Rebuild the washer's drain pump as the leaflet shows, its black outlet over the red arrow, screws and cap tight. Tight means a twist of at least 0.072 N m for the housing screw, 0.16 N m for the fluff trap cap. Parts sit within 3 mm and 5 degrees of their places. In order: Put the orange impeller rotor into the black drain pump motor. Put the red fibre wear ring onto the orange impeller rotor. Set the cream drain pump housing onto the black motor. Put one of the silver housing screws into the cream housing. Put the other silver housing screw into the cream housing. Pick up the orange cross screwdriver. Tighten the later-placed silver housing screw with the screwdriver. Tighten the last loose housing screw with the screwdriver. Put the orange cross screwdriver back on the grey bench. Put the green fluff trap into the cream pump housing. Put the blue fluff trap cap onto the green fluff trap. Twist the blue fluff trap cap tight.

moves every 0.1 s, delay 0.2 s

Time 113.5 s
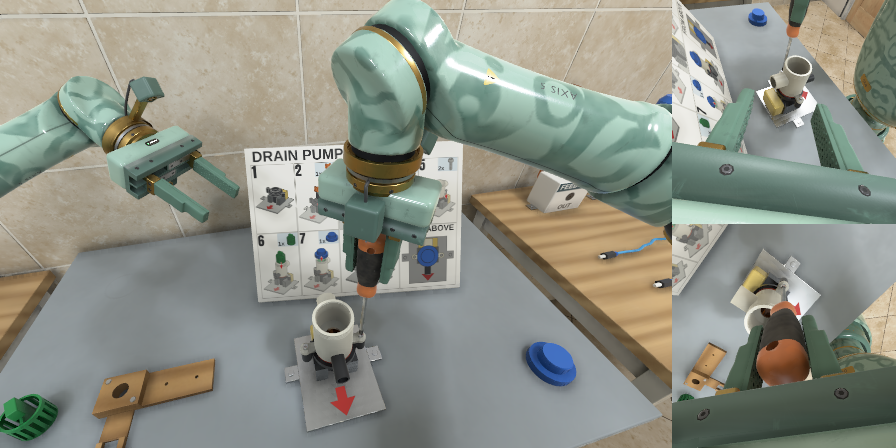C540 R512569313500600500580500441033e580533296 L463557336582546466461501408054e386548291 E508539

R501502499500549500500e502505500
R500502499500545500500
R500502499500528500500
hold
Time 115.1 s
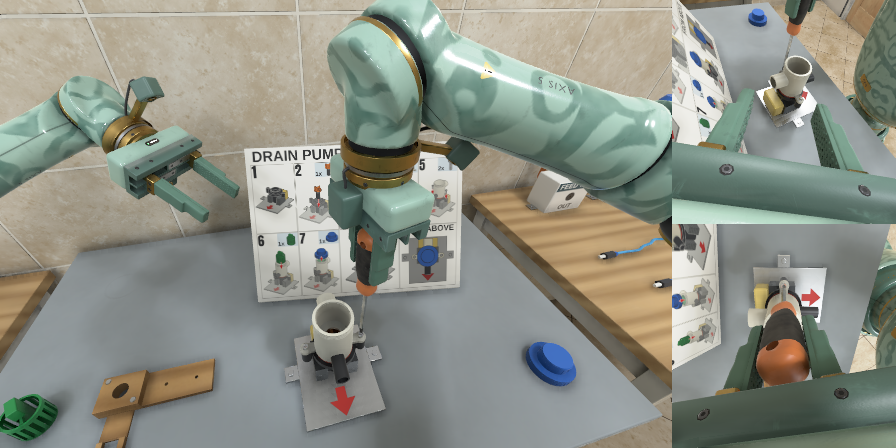C540 R512567313500600500564500423033e580530295 L463557336582546466461501408054e387548291 E508539

R500499499501444500500
R501499499501444501500
R500499500500444500500
R500499500500444500500e500492498
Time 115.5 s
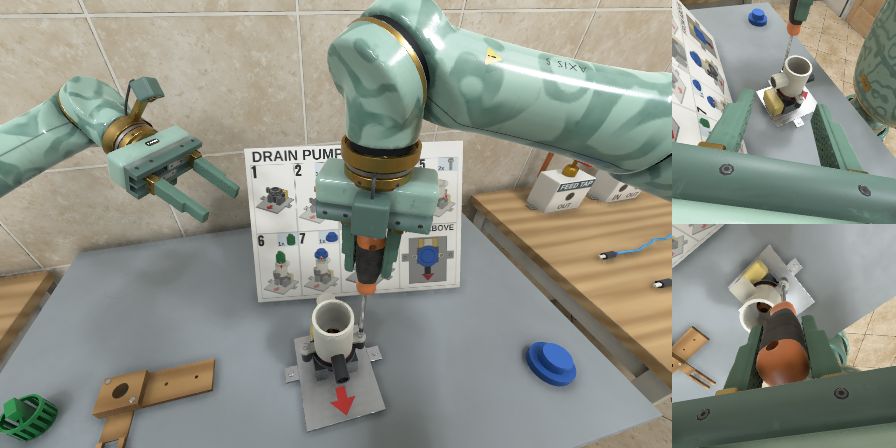C540 R513567313500600500600500508033e582524294 L463557336582546466461501408054e387548291 E508539

R499499500500444500500 Le500497501
R499499500500445500500
R501499499501445501500
R501499500500444501500
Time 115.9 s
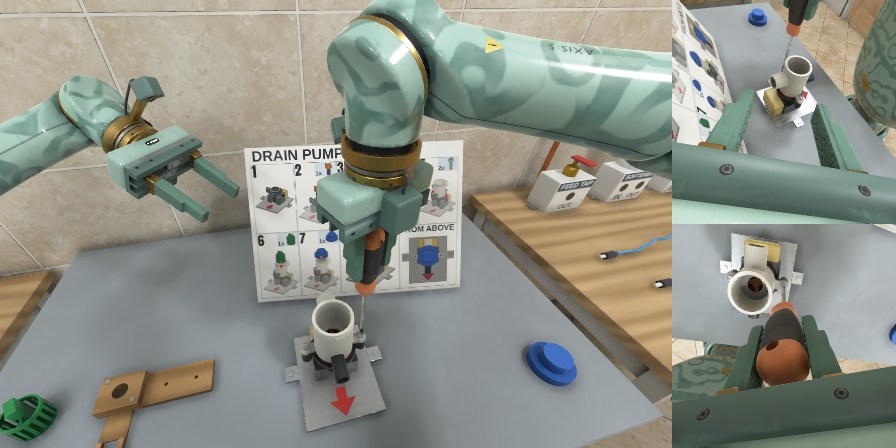C540 R512567313500600500559500580033e581520293 L463557336582546466461501408054e386547291 E508539

R500499499500444500500
R499499499500444500500
R499500499500444500500
R500499500500444501500
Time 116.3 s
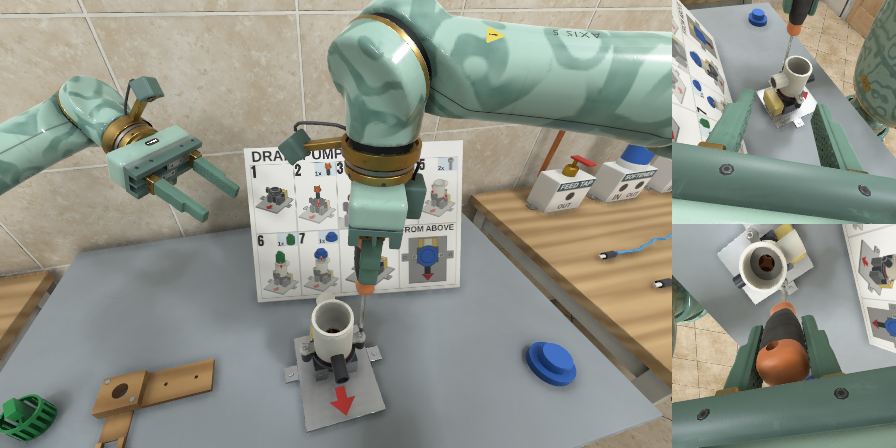C540 R512567313500600500489500599033e581516291 L463557336582546466461501408054e386547291 E508539

R501499500500444501500e500497499
R500499498501444500500
R500499498501445500500
R499499499500444500500
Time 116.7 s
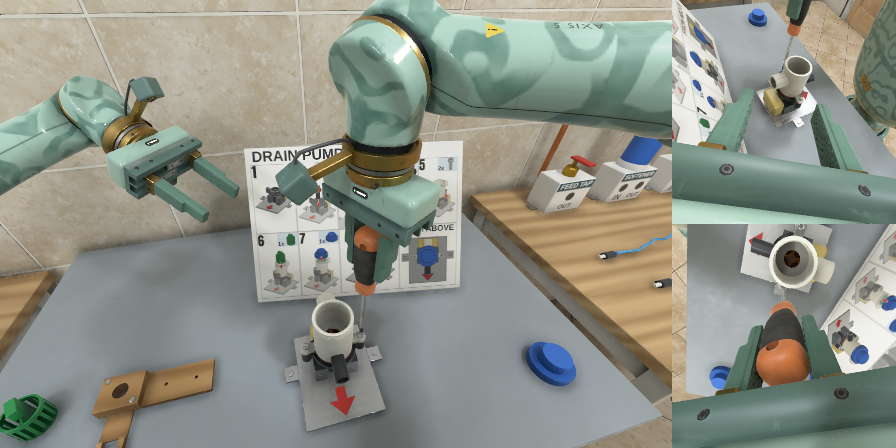C540 R512567313500600500417500557033e581514290 L463557336582546466461501408054e386547291 E508539

R500500500500448500500
R500503500500468500500
R500506499500493500500
R500505499500522500500
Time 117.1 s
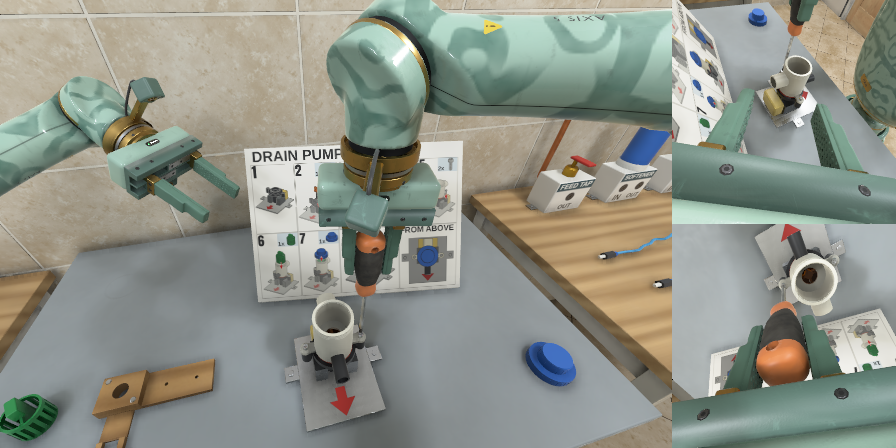C540 R512569313500600500401500489033e581512290 L463557336582546466461501408054e386547291 E508539

R501502500500545500500
R501502500500555500500e502510504
R501502499500556500500
R501502499500557500500
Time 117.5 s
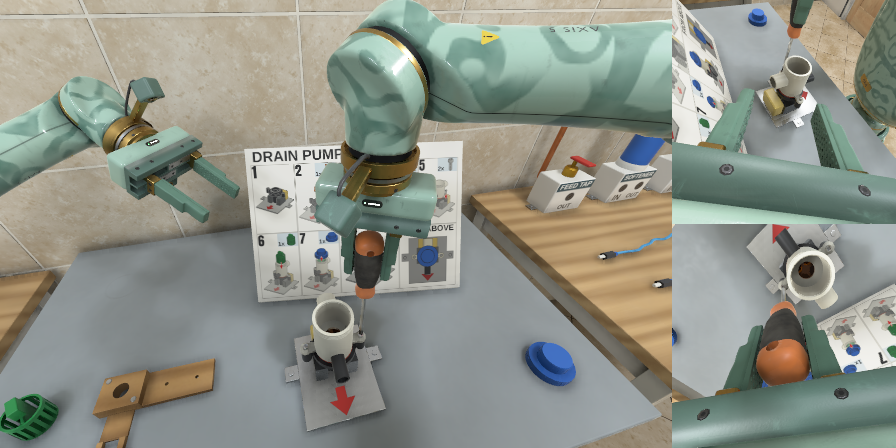C540 R512569313500600500415500552033e581514290 L463557336582546466461501408054e386547291 E508539

R501502500499558500500
R501502500499557500500
R500502500499557499500
R499502499500558499500
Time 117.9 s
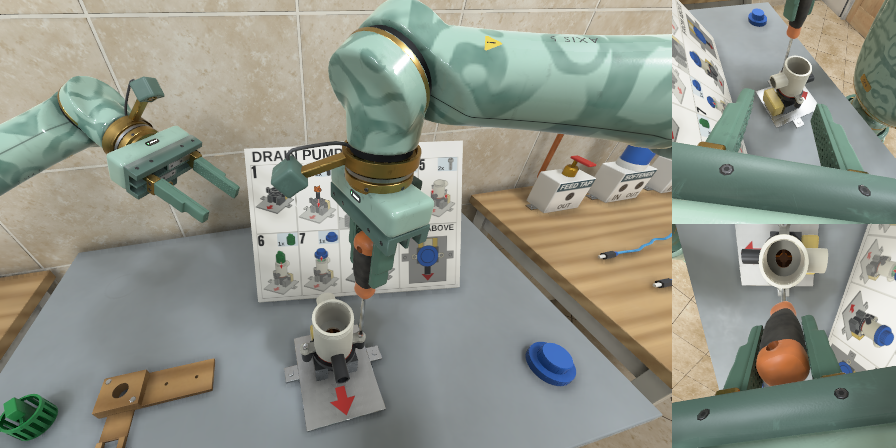C540 R513569313500600500484500599033e582517291 L463557336582546466461501408054e386547291 E508539

R501502499500557500500e500512504
R501502499500557500500
R500502499500557500500
R500502499500557500500
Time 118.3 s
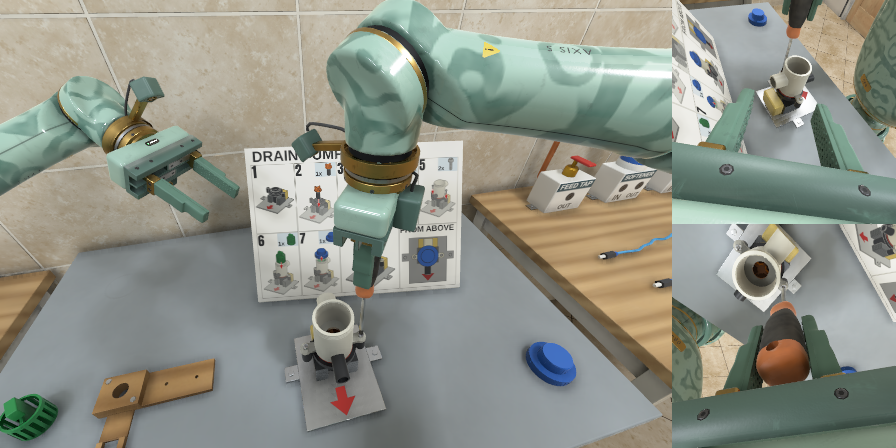C540 R512569313500600500555500583033e582520293 L463557336582546466461501408054e386547291 E508539

R500502499500558500500
R500502500499557500500e500516504
R500502501499557500500
R502502499500557501500
